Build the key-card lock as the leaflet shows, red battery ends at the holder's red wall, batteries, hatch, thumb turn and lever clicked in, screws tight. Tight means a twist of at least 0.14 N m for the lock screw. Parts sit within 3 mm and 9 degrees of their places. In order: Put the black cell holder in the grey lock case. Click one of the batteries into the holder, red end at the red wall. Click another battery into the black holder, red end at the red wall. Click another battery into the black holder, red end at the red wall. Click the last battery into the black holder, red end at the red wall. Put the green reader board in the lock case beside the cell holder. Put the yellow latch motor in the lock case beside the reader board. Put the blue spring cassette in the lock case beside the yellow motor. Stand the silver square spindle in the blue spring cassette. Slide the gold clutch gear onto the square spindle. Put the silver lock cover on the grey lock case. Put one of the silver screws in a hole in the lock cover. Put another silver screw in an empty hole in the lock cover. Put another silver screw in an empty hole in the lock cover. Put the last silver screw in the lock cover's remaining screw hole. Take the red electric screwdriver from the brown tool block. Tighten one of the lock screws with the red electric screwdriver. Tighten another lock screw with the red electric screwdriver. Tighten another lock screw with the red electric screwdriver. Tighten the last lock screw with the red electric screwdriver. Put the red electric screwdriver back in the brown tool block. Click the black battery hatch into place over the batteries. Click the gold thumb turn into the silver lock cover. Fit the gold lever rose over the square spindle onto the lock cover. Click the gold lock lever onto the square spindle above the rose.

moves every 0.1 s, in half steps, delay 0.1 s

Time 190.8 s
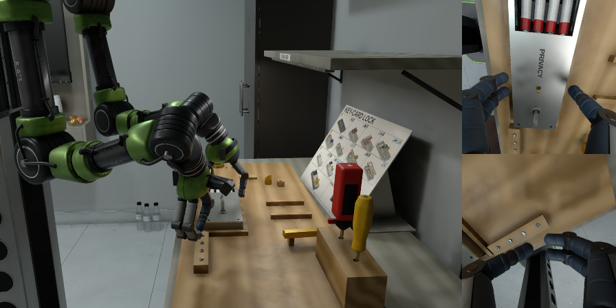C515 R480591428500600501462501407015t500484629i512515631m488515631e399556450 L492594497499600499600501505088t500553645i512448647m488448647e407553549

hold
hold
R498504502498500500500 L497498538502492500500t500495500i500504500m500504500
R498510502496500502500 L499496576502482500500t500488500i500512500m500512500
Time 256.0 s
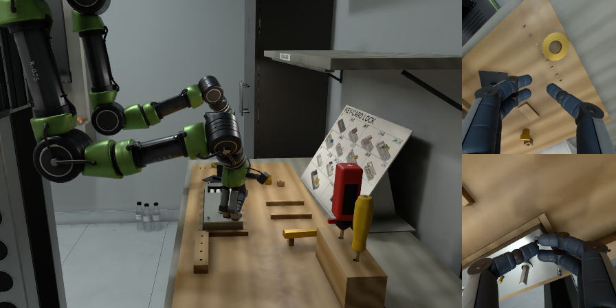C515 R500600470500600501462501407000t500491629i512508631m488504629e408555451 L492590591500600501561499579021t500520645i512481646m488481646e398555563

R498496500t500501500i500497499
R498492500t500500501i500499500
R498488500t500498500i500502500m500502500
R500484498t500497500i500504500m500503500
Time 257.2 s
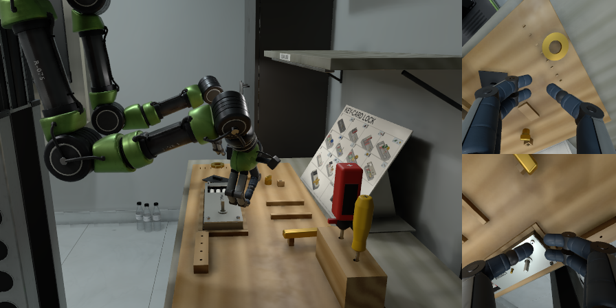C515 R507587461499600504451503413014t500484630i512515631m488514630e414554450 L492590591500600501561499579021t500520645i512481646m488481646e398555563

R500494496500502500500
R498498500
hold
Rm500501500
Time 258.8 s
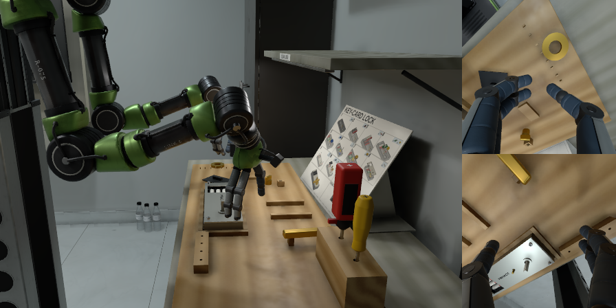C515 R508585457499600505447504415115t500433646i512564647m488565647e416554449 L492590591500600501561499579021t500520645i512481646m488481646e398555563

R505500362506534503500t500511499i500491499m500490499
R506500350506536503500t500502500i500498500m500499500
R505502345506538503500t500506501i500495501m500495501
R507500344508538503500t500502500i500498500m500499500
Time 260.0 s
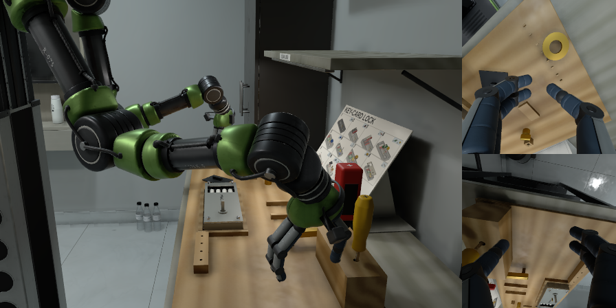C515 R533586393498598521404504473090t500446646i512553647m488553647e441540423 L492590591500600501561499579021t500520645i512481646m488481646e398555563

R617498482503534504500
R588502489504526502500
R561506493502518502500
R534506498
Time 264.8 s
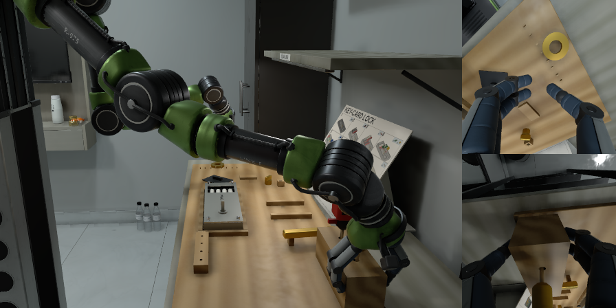C515 R555597397499597525400500495064t500461645i512541646m488541646e463521419 L492590591500600501561499579021t500520645i512481646m488481646e398555563

hold
hold
R494494501500498500500
R492494501
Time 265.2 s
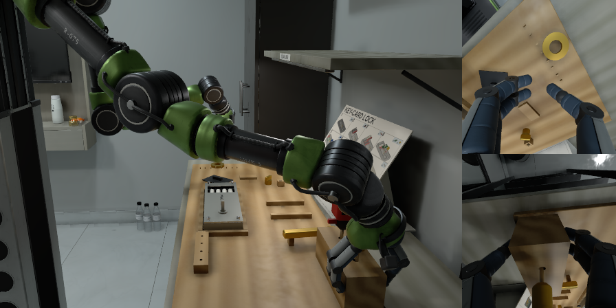C515 R555597397499597525400500496064t500461645i512541646m488541646e462521419 L492590591500600501561499579021t500520645i512481646m488481646e398555563

R488494503500496500500
R484494502500496498500
R481494504500494498500
R481494504
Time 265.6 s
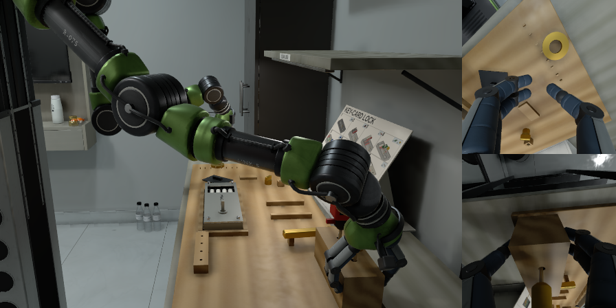C515 R554597397499597525400500495064t500460645i512541646m488541646e461523420 L492590591500600501561499579021t500520645i512481646m488481646e398555563

R479494504
R480494502
R480494502
R480494502
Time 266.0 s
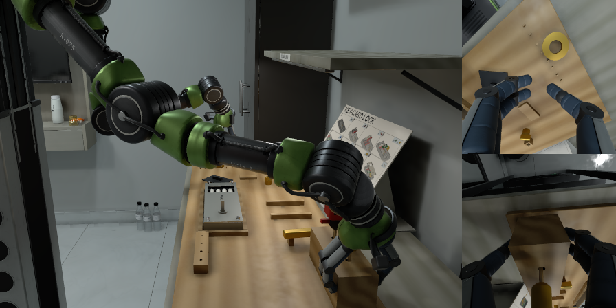C515 R552597397499597525400500494064t500460645i512541646m488541646e458526420 L492590591500600501561499579021t500520645i512481646m488481646e398555562

R479494504
R479494504
R481494504
R482494502
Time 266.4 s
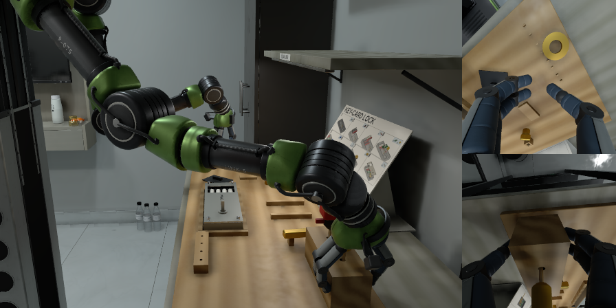C515 R549597398499597525400500494064t500460645i512541646m488541646e455529421 L492590591500600501561499579021t500520645i512481646m488481646e398555563

R482494502
R480494502
R481494504
R481494504
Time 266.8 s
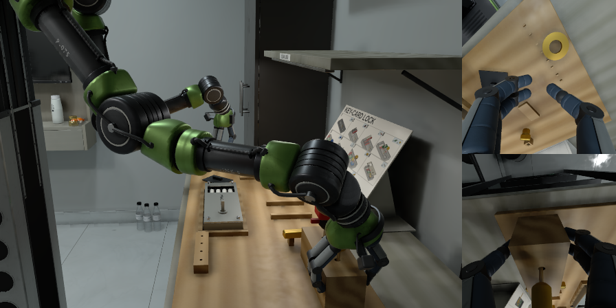C515 R546597398499597525400500494064t500460645i512541646m488541646e453531422 L492590591500600501561499579021t500520645i512481646m488481646e398555563

R485494504
R488494503
hold
hold
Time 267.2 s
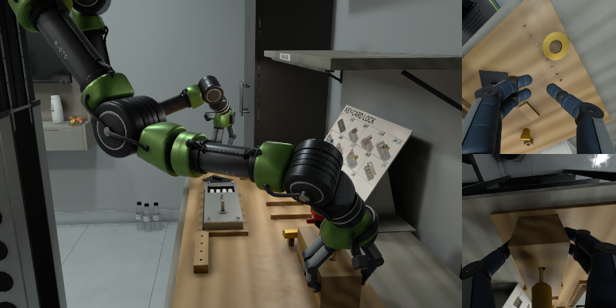C515 R545597398499597525400500494064t500460645i512541646m488541646e451533423 L492590591500600501561499579021t500520645i512481646m488481646e398555563

hold
Rt500521496i500482498m500483498
Rt500504500i500497500m500497500
Rt500499500i500501500m500501500
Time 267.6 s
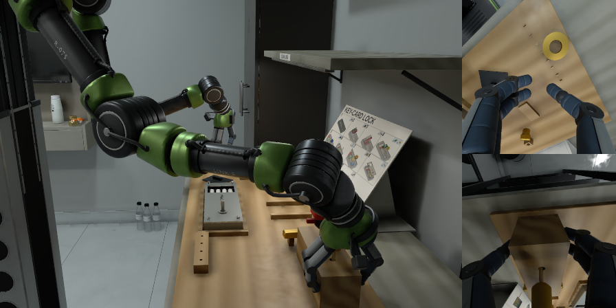C515 R545597398499597525400500494064t500460645i512541647m488541646e451533423 L492590591500600501561499579021t500520645i512481646m488481646e398555563

Rt500498500i500503500m500503500
Rt500498500i500504500m500504500
Rt500494500i500506500m500506500
Rt500492500m500506500
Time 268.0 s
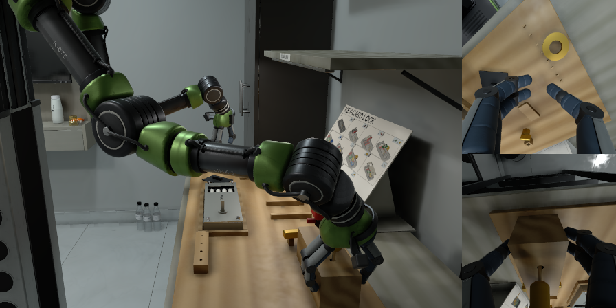C515 R544597398498597525400500493071t500456645i512544647m488544646e451533423 L492590591500600501561499579021t500520645i512481646m488481646e398555563

Ri500504500
Rt500497500
hold
hold
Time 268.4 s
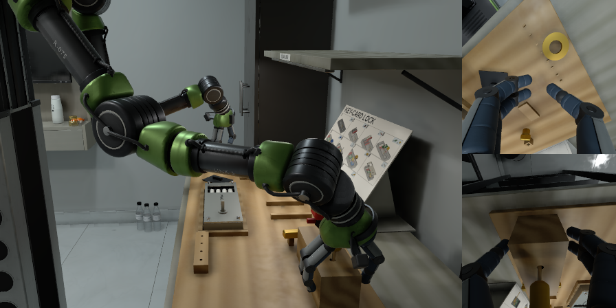C515 R544597398498597525400500492082t500449645i512549647m488549646e451533422 L492590591500600501561499579021t500520645i512481646m488481646e398555563

hold
hold
hold
R498500502
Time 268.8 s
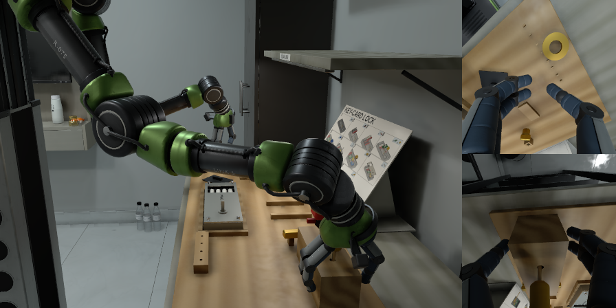C515 R544597398498597525400500492082t500449645i512549647m488549646e451533422 L492590591500600501561499579021t500520645i512481646m488481646e398555563

hold
hold
hold
R500496500500502500500
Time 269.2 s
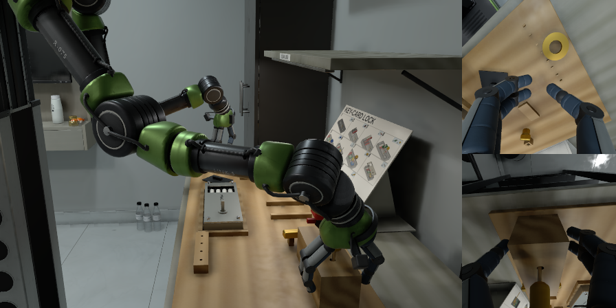C515 R544597398498597525400500492082t500449645i512549647m488549646e451533423 L492590591500600501561499579021t500520645i512481646m488481646e398555563

R500496496500504500500
R499490490
R498484484
R499474472
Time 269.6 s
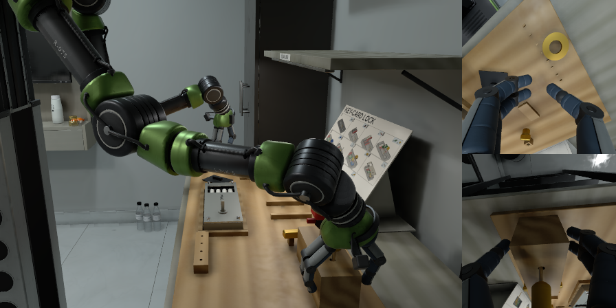C515 R545596397499597525400500494082t500449645i512549647m488549646e452533422 L492590591500600501561499579021t500520645i512481646m488481646e398555563

R497464459
R486450446
R467438438498500500500
R428436447496498500500
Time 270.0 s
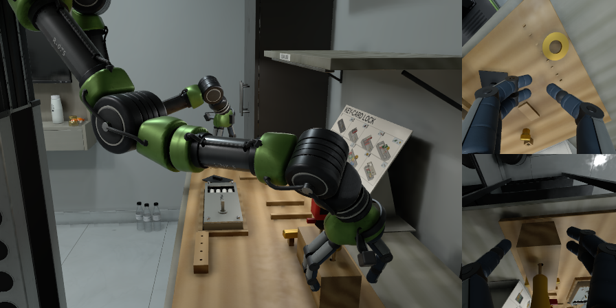C515 R544590389499597525400500494082t500449645i512549647m488549646e452530419 L492590591500600501561499579021t500520645i512481646m488481646e398555563

R389440470494496499500
R369444514490496499500
R374444557488494499500
R407450603488494499500
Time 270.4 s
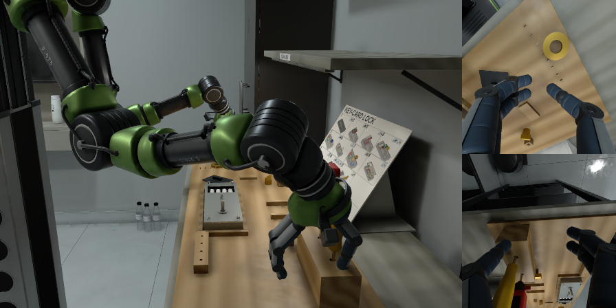C515 R527580385500598521400501492082t500449645i512549647m488549646e441538420 L492590591500600501561499579021t500520645i512481646m488481646e398555563

R439456636490494501500
R465462655492494501500
R474464662492494501500
R478466663492494501500
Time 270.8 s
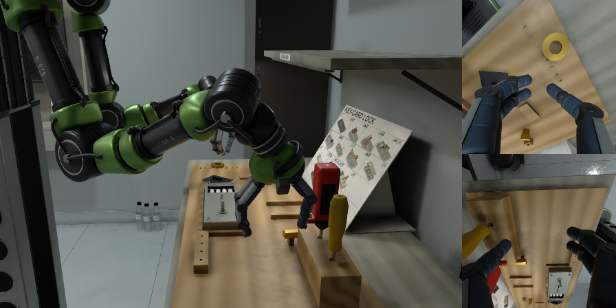C515 R516572407500599514401501489082t500449645i512549647m488549646e428548433 L492590591500600501561499579021t500520645i512481646m488481646e398555563

R483466659492494499500
R512466647490494499500
R547470629488494499500
R584480589490494501500
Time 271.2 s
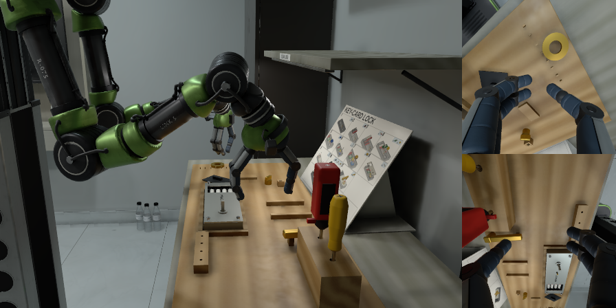C515 R515567434500600508401501485082t500449645i512549647m488549646e423552444 L492590591500600501561499579021t500520645i512481646m488481646e398555563

R605490547492496499500
R603498513494496499500
R589500497494496499500
R570500488
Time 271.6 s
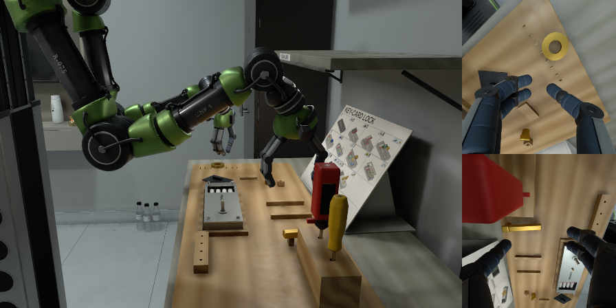C515 R532565442499600502402500483082t500449645i512549647m488549646e436547447 L492590591500600501561499579021t500520645i512481646m488481646e398555563

R554500486496498498500
R531500490
hold
hold
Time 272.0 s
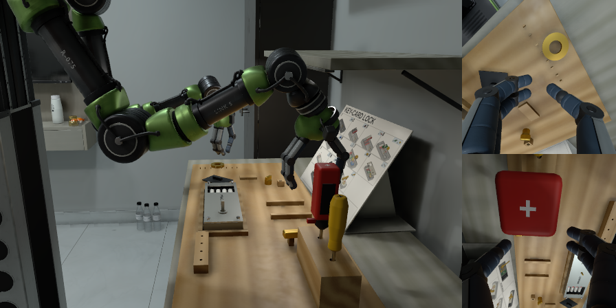C515 R541566440500600500402500481082t500449645i512549647m488549646e444543446 L492590591500600501561499579021t500520645i512481646m488481646e398555563

hold
hold
hold
hold
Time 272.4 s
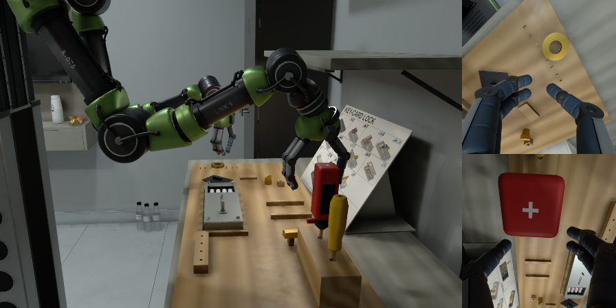C515 R541566440500600500402500481082t500449645i512549647m488549646e444543446 L492590591500600501561499579021t500520645i512481646m488481646e398555563

R498500498
hold
hold
hold
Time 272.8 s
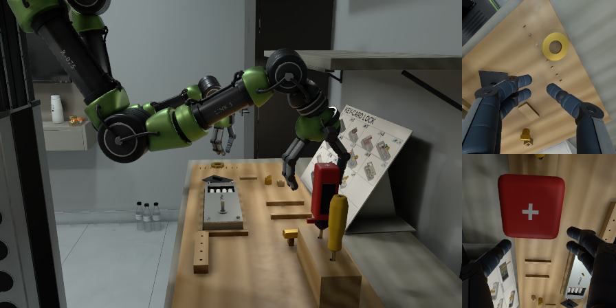C515 R542566440500600500402500481082t500449645i512549647m488549646e444543446 L492590591500600501561499579021t500520645i512481646m488481646e398555563

R502502480t500505500i500496500m500495500
R505508460t500513500i500488500m500488500
R509516443m500488500
R510522439t500511500i500489500m500489500
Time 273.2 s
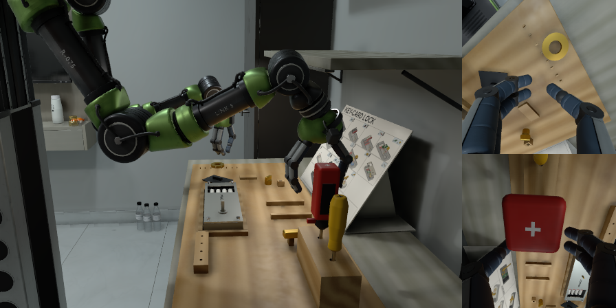C515 R542567436500600500402500481069t500457645i512543647m488542646e445542445 L492590591500600501561499579021t500520645i512481646m488481646e398555563

R508522449t500510499i500493499m500492499
R505520462t500503500i500497500m500497500
R501512478t500510499i500492499m500492499
Rt500498501i500499501m500500501
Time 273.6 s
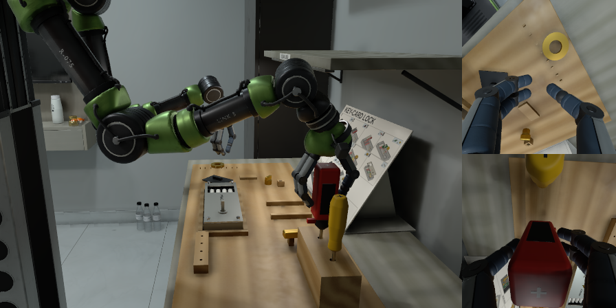C515 R544571427500600500402500481051t500466645i512535646m488534646e446541441 L492590591500600501561499579021t500520645i512481646m488481646e398555563

R498500498
hold
Rt500498500i500501500
hold
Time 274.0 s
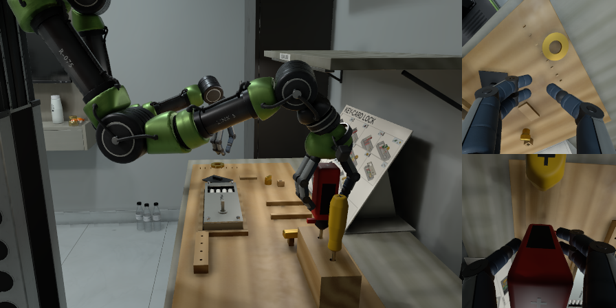C515 R544571427500600500402500481051t500465646i512533647m488533647e446541441 L492590591500600501561499579021t500520645i512481646m488481646e398555563

R498498500
Rt500504500i500495500m500495500
Rt500505500
Rt500505500i500494500m500495500
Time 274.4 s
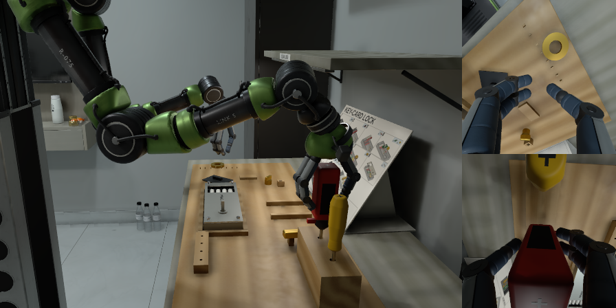C515 R544571427500600500402500481049t500466645i512532647m488532647e446541441 L492590591500600501561499579021t500520645i512481646m488481646e398555563

Rt500505500i500500499m500494500
Rt500505500m500494500
Rt500505500m500494500
Rt500501500m500498499
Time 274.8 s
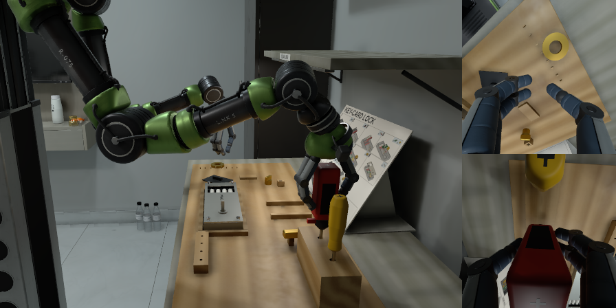C515 R544571427500600500402500481041t500472646i512532646m488527647e446541441 L492590591500600501561499579021t500520645i512481646m488481646e398555563

Rt500514496i500488498m500487496
Rt500527488i500477494m500476491
Rt500537481i500469490m500468487
hold
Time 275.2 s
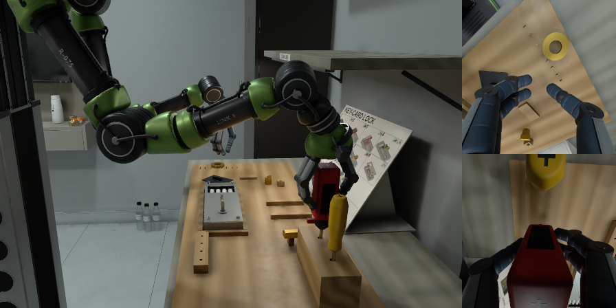C515 R544571427500600500402500481037t500475645i512530646m488527647e446541441 L492590591500600501561499579021t500520645i512481646m488481646e398555563

Ri500469489m500467487
hold
hold
hold
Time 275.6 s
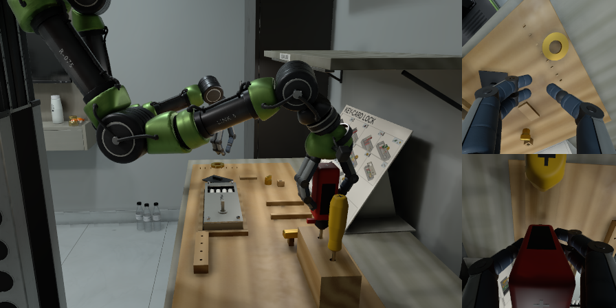C515 R544571427500600500402500481036t500476644i512530646m488527647e446541441 L492590591500600501561499579021t500520645i512481646m488481646e398555563

hold
hold
R500494502
hold
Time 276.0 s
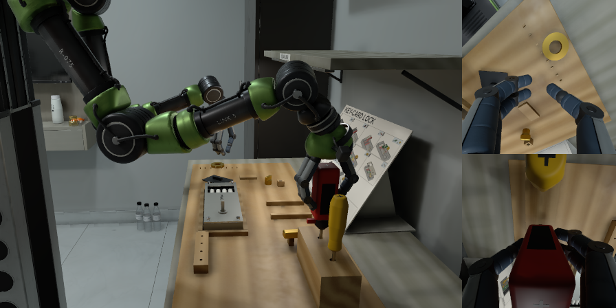C515 R544571427500600500402500481036t500476644i512530646m488527647e446541441 L492590591500600501561499579021t500520645i512481646m488481646e398555563

hold
R498496500
R498490500
R498480500
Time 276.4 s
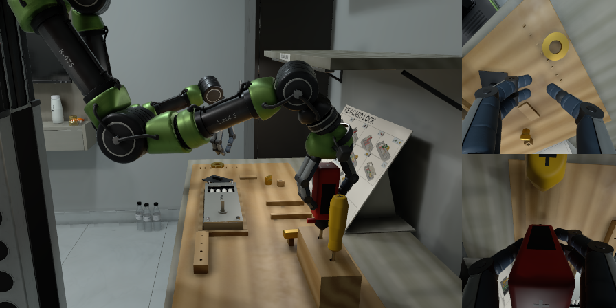C515 R544571427499600500402500481036t500476644i512530646m488527647e446541441 L492590591500600501561499579021t500520645i512481646m488481646e398555563

R496470500
R496462500500500496500
R492454501501500494500
R488448501501500492500
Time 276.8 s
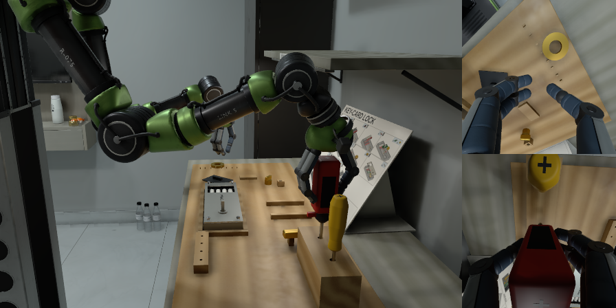C515 R544567426500600500402501481036t500476644i512530646m488527647e447541440 L492590591500600501561499579021t500520645i512481646m488481646e398555563

R482444500499500488500
R476442499500500486500
R473444503500500484500
R473450505501498488500
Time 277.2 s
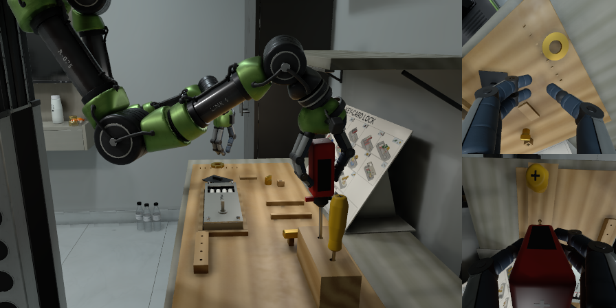C515 R541558426507600500402507481036t500476644i512530646m488527647e445542440 L492590591500600501561499579021t500520645i512481646m488481646e398555563

R466466516501490494500
R454482529498482498500
R443496541498472502500
R433502550496468503500
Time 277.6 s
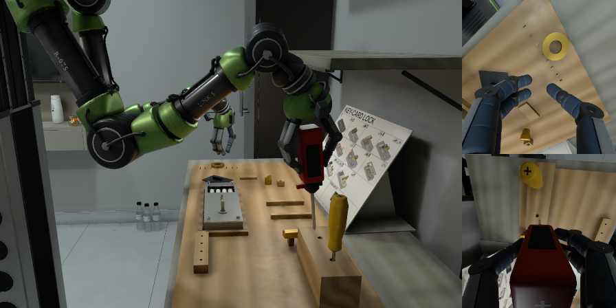C515 R535553429511599501404511475036t500476644i512530646m488527647e441544441 L492590591500600501561499579021t500520645i512481646m488481646e398555563

R431504552496464503500
R429504554496464503500
R429506554498464504500
R429504556497464506500
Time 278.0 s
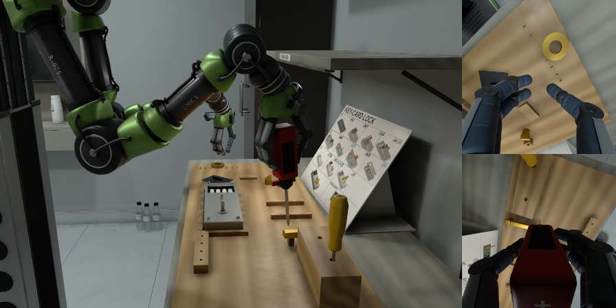C515 R524554438510600500411509455036t500476644i512530646m488527647e433548444 L492590591500600501561499579021t500520645i512481646m488481646e398555563

R429506554497464506500
R429504554497464506500
R429506554500464504500t500534484
R429504554500464504500
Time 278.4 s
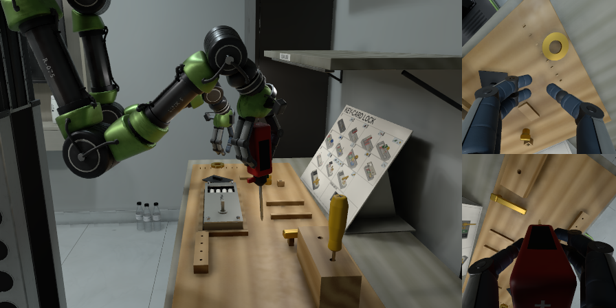C515 R512555448507600500423505437036t500476644i512530646m488527647e426551447 L492590591500600501561499579021t500520645i512481646m488481646e398555563

R429504554500464504500
R431504552498464504500
R436504549498468504500
R440504543500470504500
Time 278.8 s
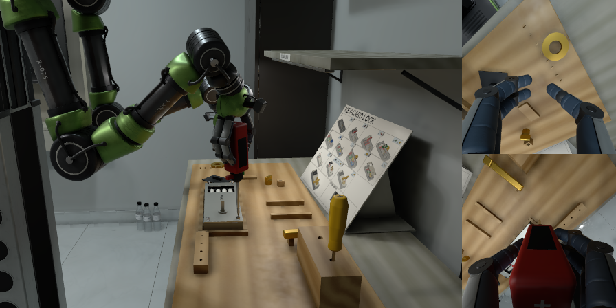C515 R500557457505600500438503422036t500476644i512530646m488527647e418553449 L492590591500600501561499579021t500520645i512481646m488481646e398555563

R447504538500474504500
R453504535500478504500
R460504529500480502500
R467504526500482502500
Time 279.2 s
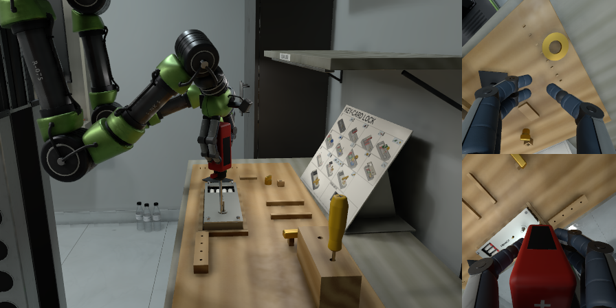C515 R490558464503600500452501412036t500476644i512530646m488527647e411555451 L492590591500600501561499579021t500520645i512481646m488481646e398555563

R471506521500484502500
R476506517500488502500
R478508515502490502500
R480508514502492502500
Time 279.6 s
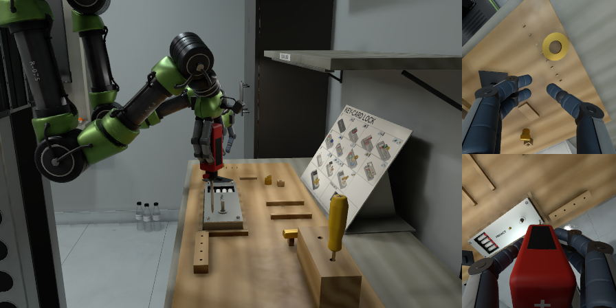C515 R486559467502600500459501409036t500476644i512530646m488527647e409555451 L492590591500600501561499579021t500520645i512481646m488481646e398555563

R485508508500494500500
R491504505500496500500
hold
hold
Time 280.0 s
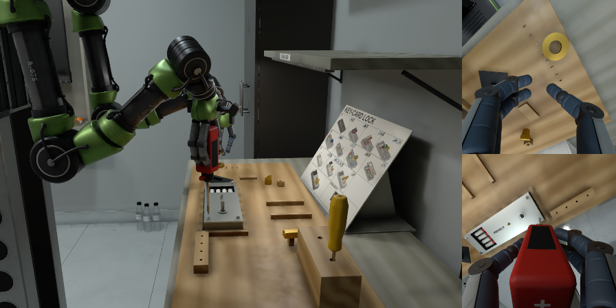C515 R484561469502600500462501407036t500476644i512530646m488527647e406555451 L492590591500600501561499579021t500520645i512481646m488481646e398555563

hold
hold
hold
hold
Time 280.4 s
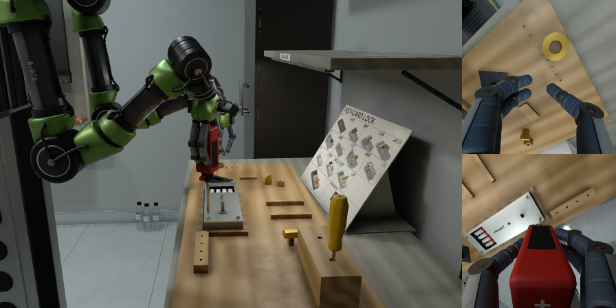C515 R484561469501600500462501407036t500476644i512530646m488527647e406555451 L492590591500600501561499579021t500520645i512481646m488481646e398555563

R496500498
hold
hold
R498496500
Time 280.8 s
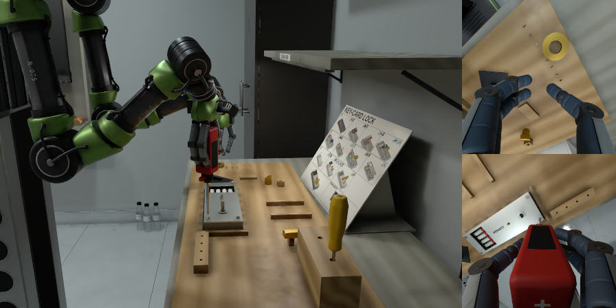C515 R484561468501600500462501407036t500476644i512530646m488527647e406555451 L492590591500600501561499579021t500520645i512481646m488481646e398555563

hold
hold
R498500500498500500500
R498506502
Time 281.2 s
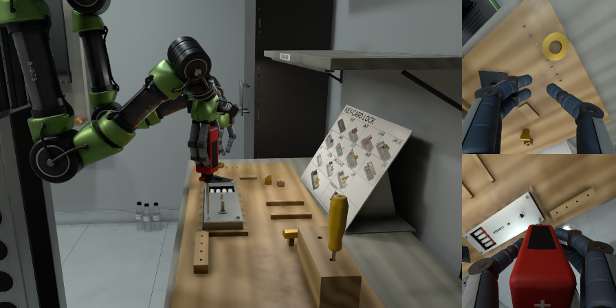C515 R484561468501600500462501407036t500476644i512530646m488527647e406555451 L492590591500600501561499579021t500520645i512481646m488481646e398555563

R498512502
R498514502498500500500
R498514500
R498514500
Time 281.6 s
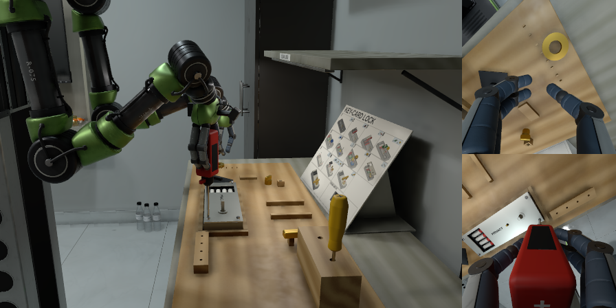C515 R484563469502600499462500407036t500476644i512530646m488527647e405555451 L492590591500600501561499579021t500520645i512481646m488481646e398555563

R498516500
hold
R498512498
Rt500535482i500470490m500468488
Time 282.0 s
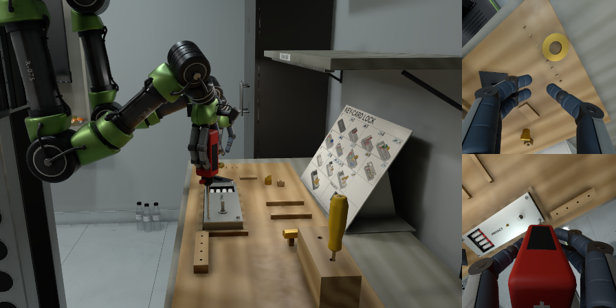C515 R484564469502600499462500407036t500476644i512529646m488527646e405555451 L492590591500600501561499579021t500520645i512481646m488481646e398555563

hold
hold
hold
R496512500
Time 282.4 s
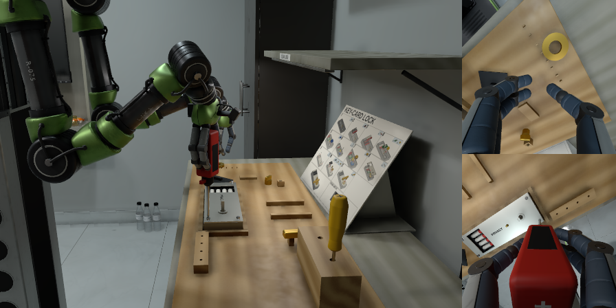C515 R484564469502600499462499407036t500476644i512530646m488527647e405555451 L492590591500600501561499579021t500520645i512481646m488481646e398555563

R498512500
hold
hold
R498512498
